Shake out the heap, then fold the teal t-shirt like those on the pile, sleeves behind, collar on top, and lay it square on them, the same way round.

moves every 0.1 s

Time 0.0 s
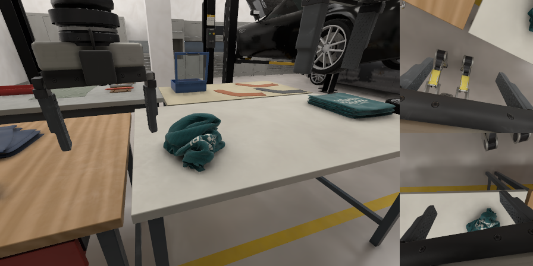C526 R547506317500600500413500451110e593479268 L467530310500600500587500549110e426489252 E471526

hold
E490501
E465504
E431508
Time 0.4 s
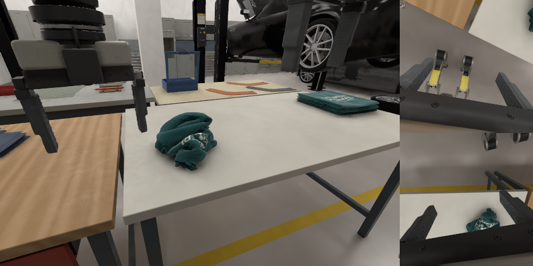C526 R539506320500600500417500445110e589479275 L461530307500600500583500556110e424489246 E466526

E401511
E386513
E389513
E412510
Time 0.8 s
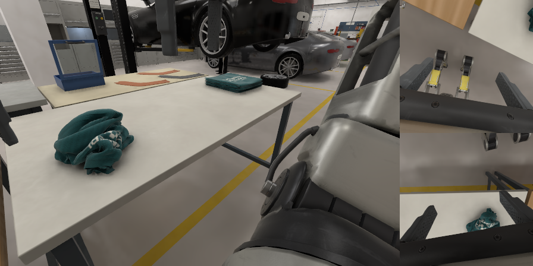C529 R493505328500600500450500413110e557477310 L428529281500600500549500587110e423488210 E440529

E446506
hold
hold
hold
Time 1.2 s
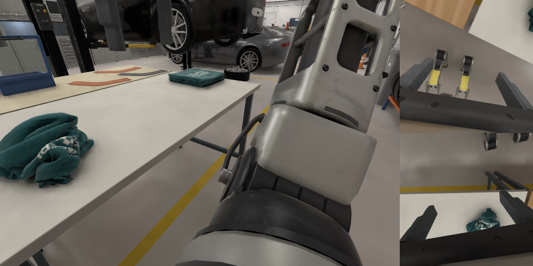C530 R479505326500600500462500407110e545477317 L422529271500600500537500593110e426487200 E432530

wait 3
E503502
E518510
E545526
E578545
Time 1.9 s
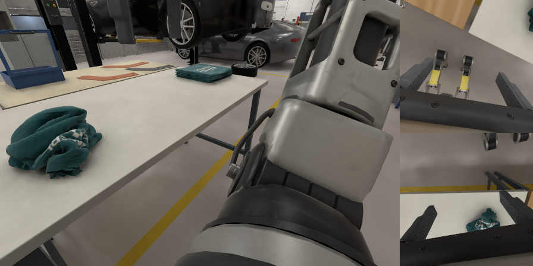C532 R486504328500600500456500410110e551476314 L425528277500600500544500590110e424486206 E436532

E609562
E633576
E646583
E647583
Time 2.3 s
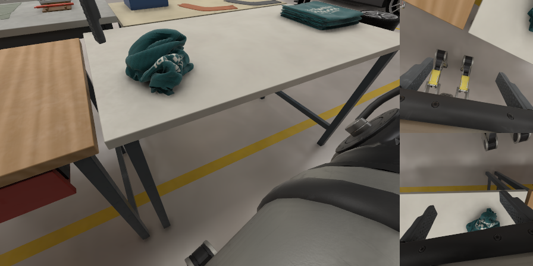C549 R539497325500600500417500444110e588469280 L460521311500600500583500556110e424480250 E466549

E635577
E613564
E581546
hold
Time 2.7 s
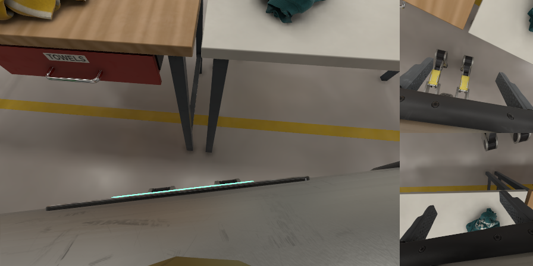C566 R581492298500600500400500493110e602464234 L507516326500600500600500507110e445474291 E496566

hold
hold
hold
hold
hold
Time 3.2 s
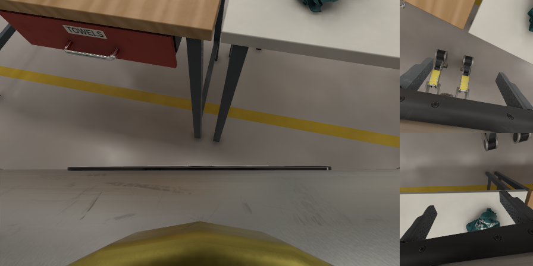C569 R586491293500600500400500500110e602463228 L513515326500600500600500500110e449474295 E500569

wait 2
B500500496
B500500490
B500500484
B500500478
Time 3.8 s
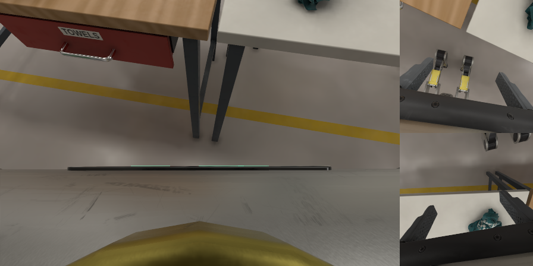C569 R586491293500600500400500500110e602463228 L513515326500600500600500500110e449474295 E500569

B500500471
L501500500 B500500465
R501500499 B500500460
B500500455
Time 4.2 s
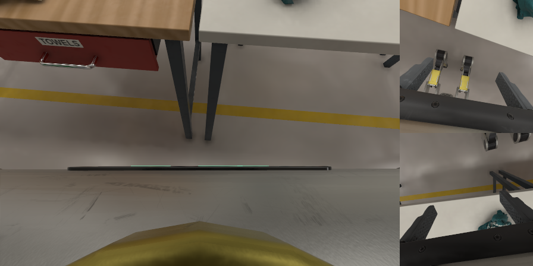C569 R586491293500600500400500500110e602463228 L513515326500600500600500500110e449474295 E500569

B500500450
B500500445
B500500440
B500500436
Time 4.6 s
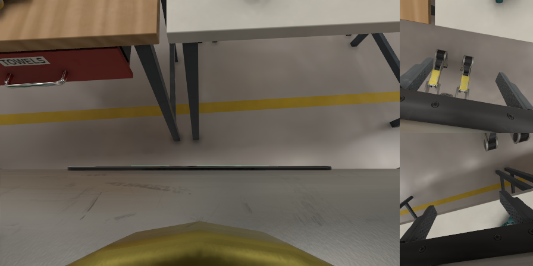C569 R586491293500600500400500500110e602463228 L513515326500600500600500500110e449474295 E500569

B500500432
B500500429
B500500425
L501500500 B500500422
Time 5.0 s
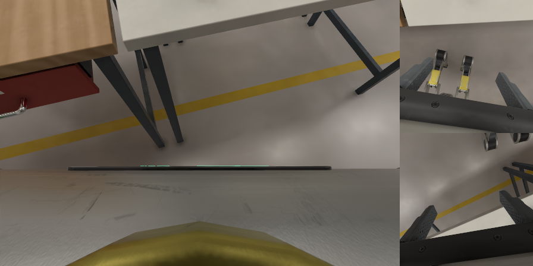C569 R586491293500600500400500500110e602464228 L513515326500600500600500500110e449474295 E500569

B500500420
B500500418
R500500499 B500500417
B500500416
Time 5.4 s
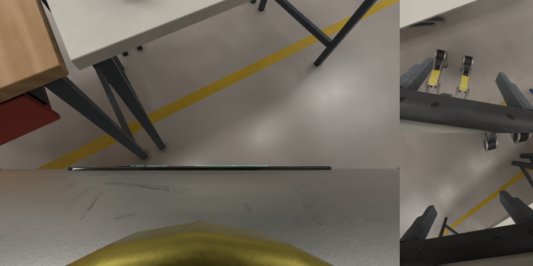C569 R586491292500600500400500500110e602464228 L513515326500600500600500500110e449474295 E500569

B500500415
B500500414
B500500415
B500500416
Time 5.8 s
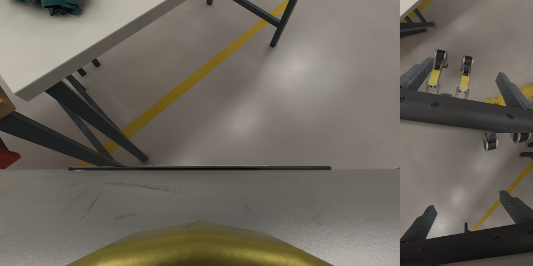C569 R586491292500600500400500500110e602464228 L513515326500600500600500500110e449474295 E500569

B500500417
B500500419
B500500421
B500500423
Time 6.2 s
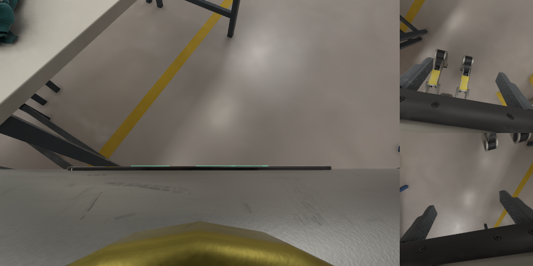C569 R586491292500600500400500500110e602464228 L513515326500600500600500500110e449474295 E500569

B500500426
B500500430
B500500434
B500500437
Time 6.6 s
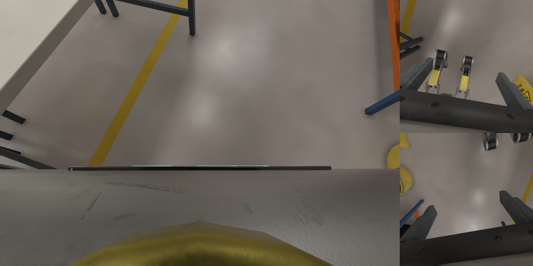C569 R586491292500600500400500500110e602464228 L513515326500600500600500500110e449474295 E500569

R500500501 B500500442
L499500500 B500500447
L499500500 B500500452
B500500457
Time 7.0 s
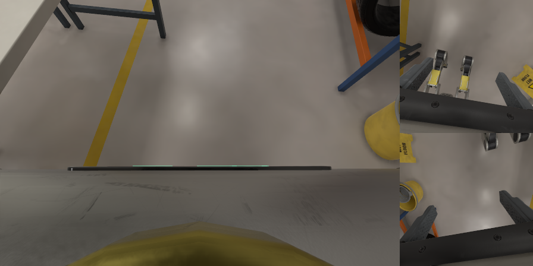C569 R586491293500600500400500500110e602464228 L513515326500600500600500500110e449474295 E500569

B500500462
B500500468
R499500500 B500500474
L499500500 B500500480
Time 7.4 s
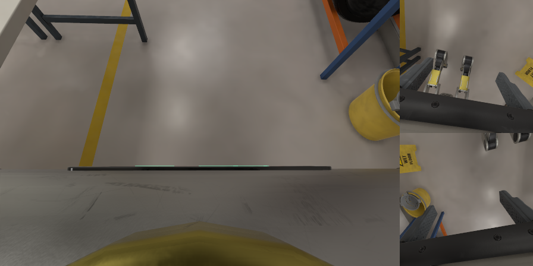C569 R586491293500600500400500500110e602464228 L513515326500600500600500500110e449474295 E500569

B500500486
R500500501 B500500493
B502500498
B509500500
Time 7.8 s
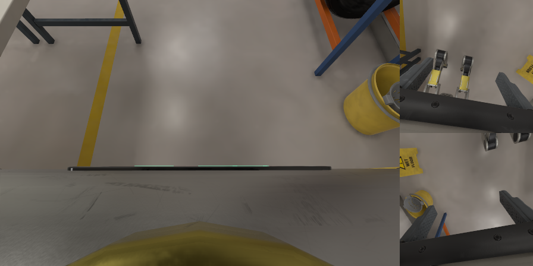C569 R586491293500600500400500500110e602463228 L513515326500600500600500500110e449474296 E500569

B519500500
B530500500
B540500500
B548500500
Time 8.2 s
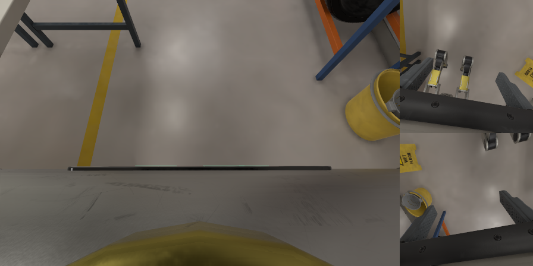C569 R586491293500600500400500500110e602463228 L513515326500600500600500500110e449474296 E500569

B555500501
B561500501
B565500500
B567500500
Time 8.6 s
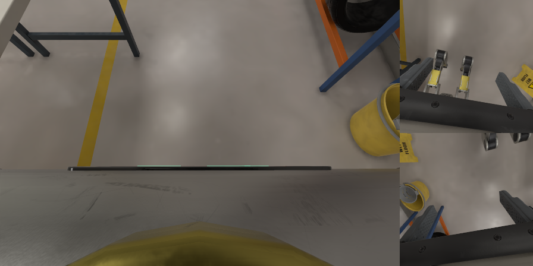C569 R586491293500600500400500500110e602463228 L513515326500600500600500500110e449474295 E500569

B567500501
B566500501
B563500500
B557500500
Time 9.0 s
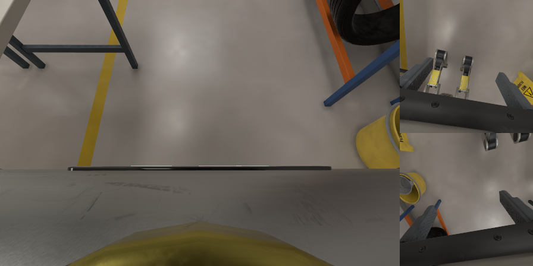C569 R586491293500600500400500500110e602463228 L513515326500600500600500500110e449474295 E500569

B551500500
B543500500
B535500500
B525500501
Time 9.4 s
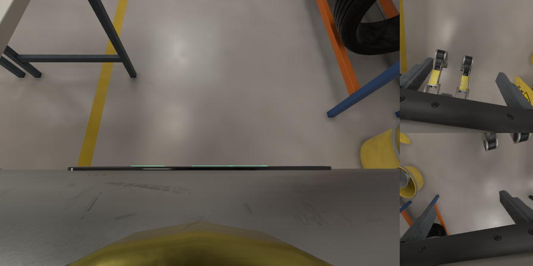C569 R586491293500600500400500500110e602463228 L513515326500600500600500500110e449474295 E500569

B514500501
hold
B501500505
B503500512
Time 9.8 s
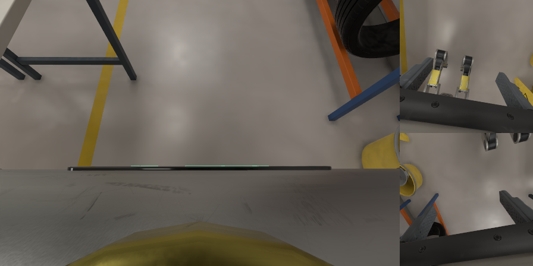C569 R586491293500600500400500500110e602463228 L513515326500600500600500500110e449474296 E500569

B507500519
B509500526
R499500501 L499500500 B511500533
B514501539
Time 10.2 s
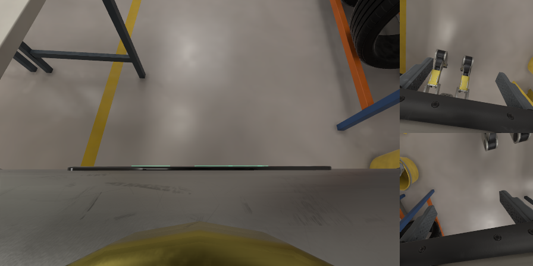C569 R585491293500600500400500500110e602463228 L513515326500600500600500500110e449474296 E500569

B516501545
B517501552
B518501557
L499500500 B520501562
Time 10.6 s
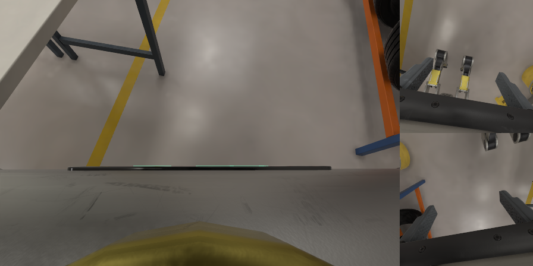C569 R585491293500600500400500500110e602463228 L513515326500600500600500500110e449474295 E500569

B522501566
B523501571
B524502575
B526502578
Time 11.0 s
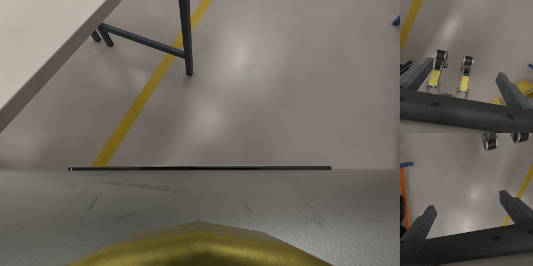C569 R585491293500600500400500500110e602463228 L513515326500600500600500500110e448474295 E500569

R499500501 B527502580
B527502581
B527502583
B527502584
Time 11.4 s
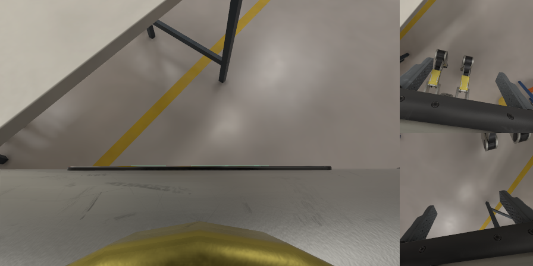C569 R585491293500600500400500500110e602463229 L513515326500600500600500500110e448474295 E500569

B527502584
B527502584
B527502583
B527502581
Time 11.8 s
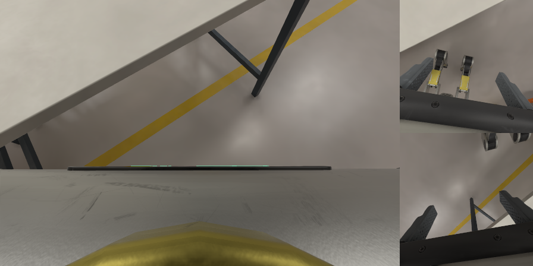C569 R585491293500600500400500500110e602463229 L513515326500600500600500500110e448474295 E500569

B526502579
B525502576
B524502572
R500500499 B522501568
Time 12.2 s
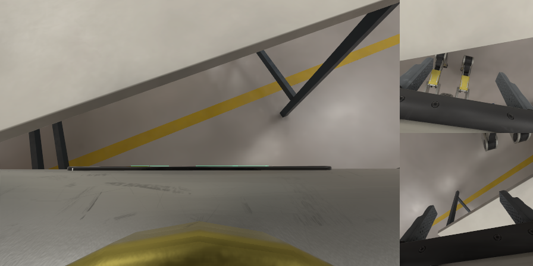C569 R585491293500600500400500500110e602463229 L513515326500600500600500500110e448474295 E500569

B521501565
B519501560
B518501554
B516501548
